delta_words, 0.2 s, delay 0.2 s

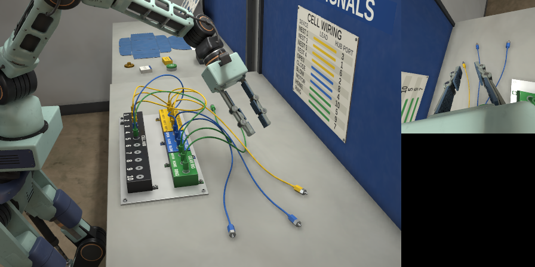R 122 501 1039, 49 73 -48, -82 19 -54, 40. Base. Camera 687, -1 45 89, 100 3 0

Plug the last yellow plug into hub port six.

R right 79 down 73 near 22 tipnear 18 ccw 3 tipright 1 B500500500
